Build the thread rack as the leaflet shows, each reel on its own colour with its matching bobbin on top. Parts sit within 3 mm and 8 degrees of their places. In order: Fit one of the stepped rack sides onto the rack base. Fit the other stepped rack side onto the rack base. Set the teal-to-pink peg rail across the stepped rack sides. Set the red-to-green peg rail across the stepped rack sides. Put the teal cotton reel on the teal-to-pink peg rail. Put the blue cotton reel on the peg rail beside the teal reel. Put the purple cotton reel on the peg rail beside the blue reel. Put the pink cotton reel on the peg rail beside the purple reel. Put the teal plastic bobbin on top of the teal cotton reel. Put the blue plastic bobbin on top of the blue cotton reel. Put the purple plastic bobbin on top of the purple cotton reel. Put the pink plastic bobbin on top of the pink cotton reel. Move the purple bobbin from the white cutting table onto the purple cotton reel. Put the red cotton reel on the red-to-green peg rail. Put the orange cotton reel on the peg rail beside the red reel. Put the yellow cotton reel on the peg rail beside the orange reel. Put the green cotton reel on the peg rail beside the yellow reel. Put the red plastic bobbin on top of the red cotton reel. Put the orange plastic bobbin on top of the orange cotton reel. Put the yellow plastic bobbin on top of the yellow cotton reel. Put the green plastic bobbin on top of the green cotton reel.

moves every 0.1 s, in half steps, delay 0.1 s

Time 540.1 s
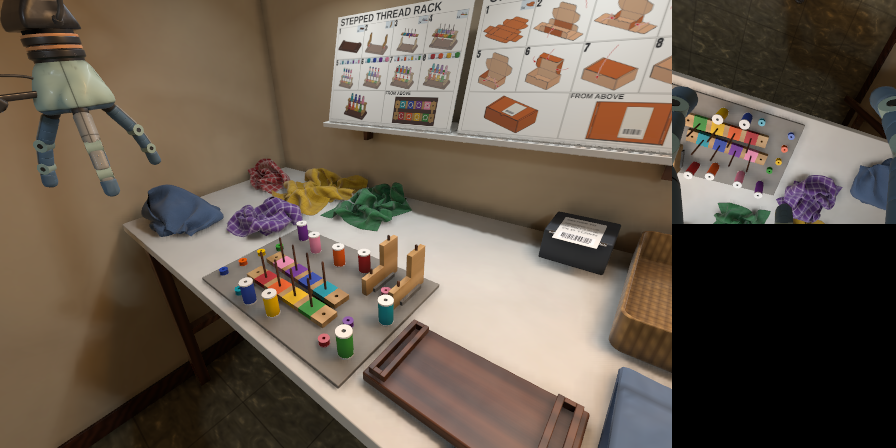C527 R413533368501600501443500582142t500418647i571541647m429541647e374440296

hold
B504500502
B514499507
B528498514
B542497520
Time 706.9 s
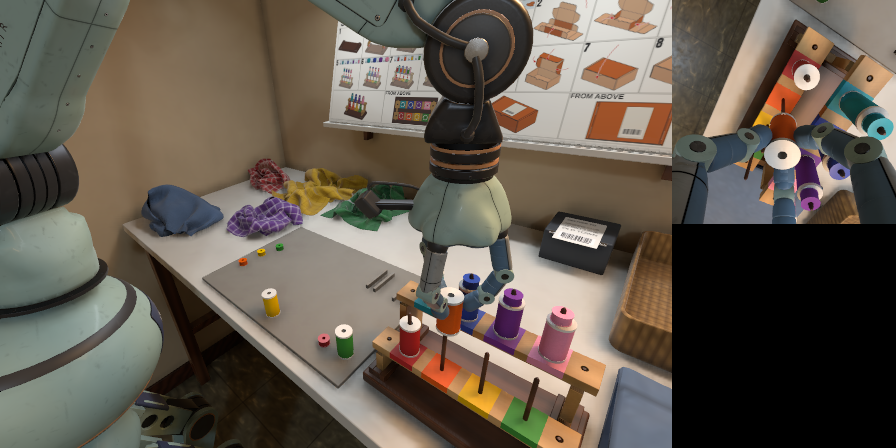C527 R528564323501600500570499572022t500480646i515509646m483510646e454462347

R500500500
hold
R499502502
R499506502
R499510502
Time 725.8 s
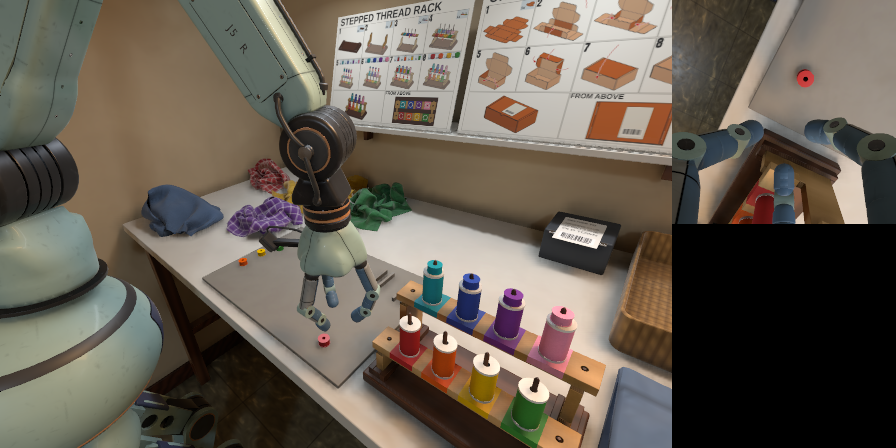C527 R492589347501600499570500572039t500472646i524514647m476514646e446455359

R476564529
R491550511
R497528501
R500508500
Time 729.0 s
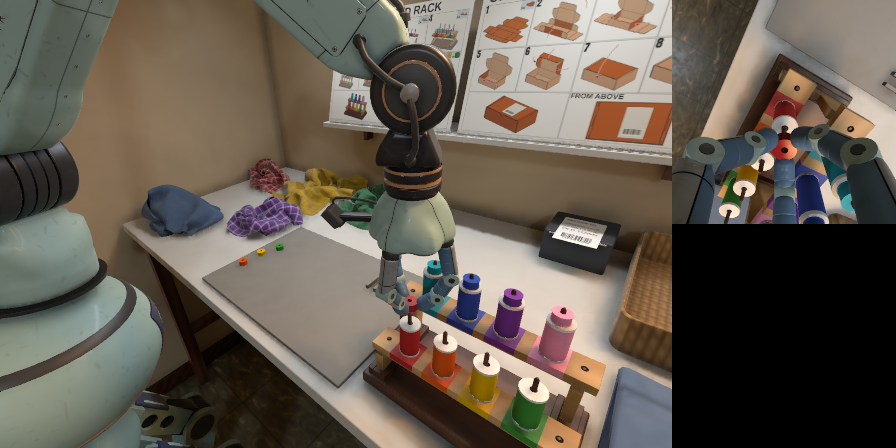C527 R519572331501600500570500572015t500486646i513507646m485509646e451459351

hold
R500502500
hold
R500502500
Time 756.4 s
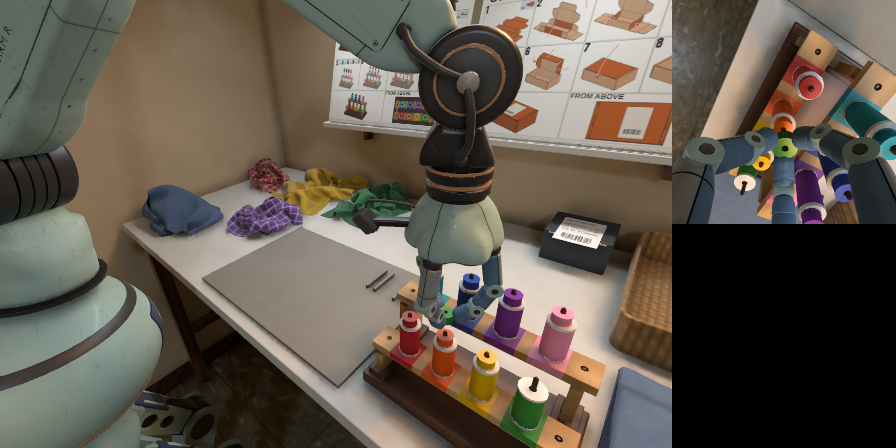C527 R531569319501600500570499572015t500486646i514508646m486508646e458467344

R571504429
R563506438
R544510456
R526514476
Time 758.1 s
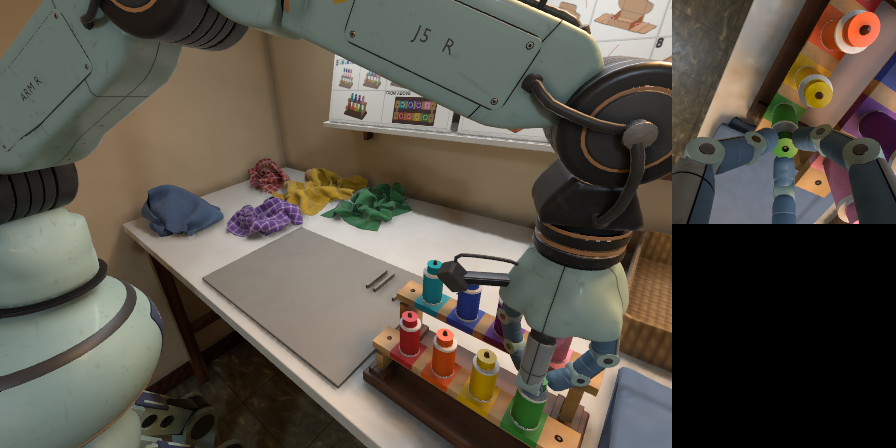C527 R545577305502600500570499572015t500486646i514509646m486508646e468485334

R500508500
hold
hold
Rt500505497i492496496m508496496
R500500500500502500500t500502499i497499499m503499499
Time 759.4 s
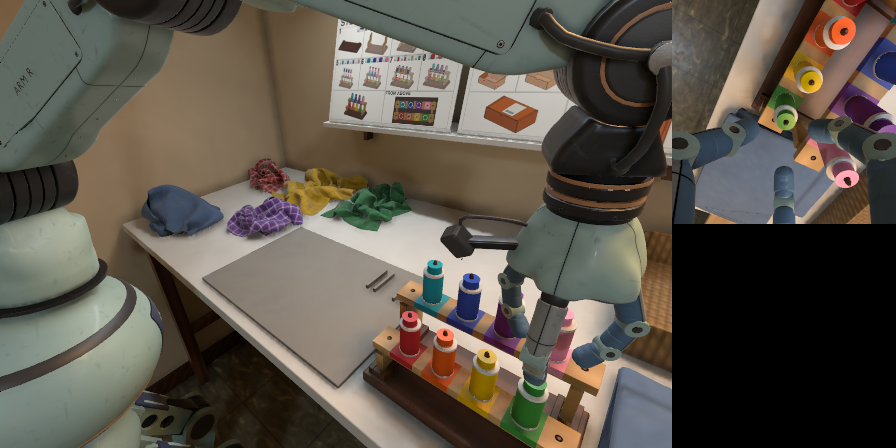C527 R545561304502600500570499571048t500468646i527517646m472516646e464478335

R461430461
R452446450
R457466454
R466482467
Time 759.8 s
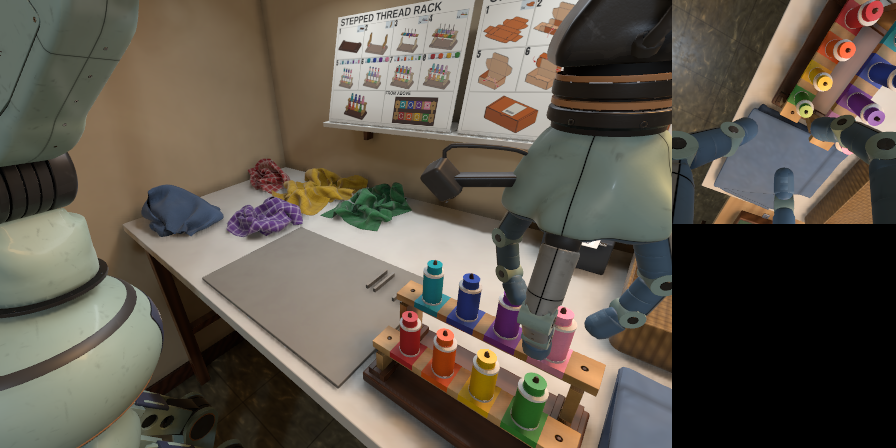C527 R536547296502600500570499571049t500468646i528517646m472516646e457470332

R483492484
hold
hold
hold
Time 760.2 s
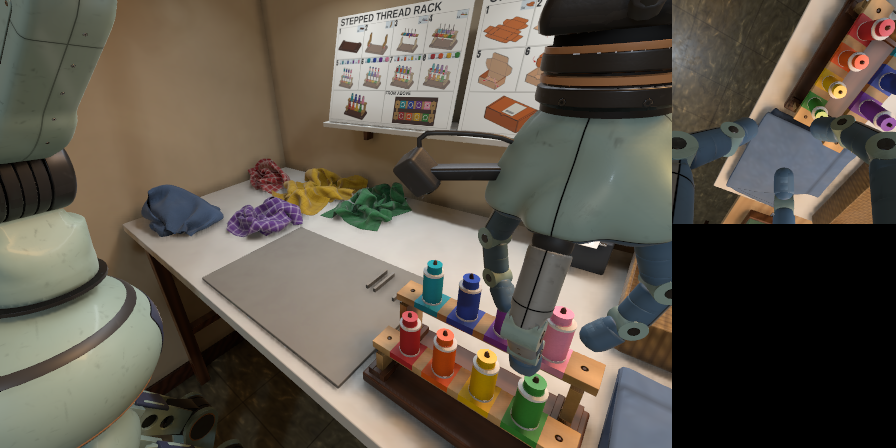C527 R533546293502600500570499571049t500468646i528517646m472516646e456469331

hold
hold
hold
hold
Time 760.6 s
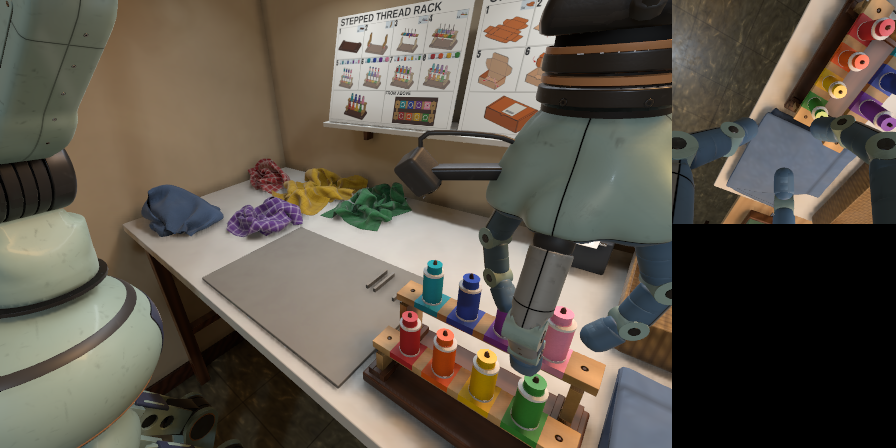C527 R533546293502600500570499571049t500468646i528517646m472516646e456469331

hold
hold
hold
hold
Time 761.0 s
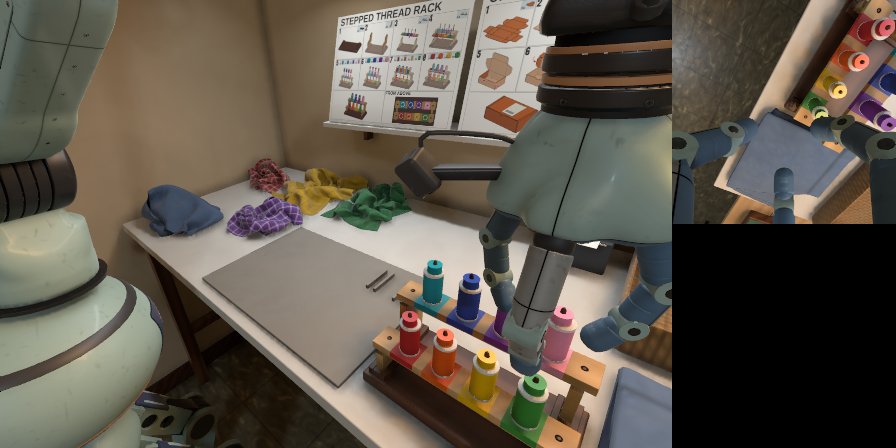C527 R533546293502600500570499571049t500468646i528517646m472516646e456469331

done
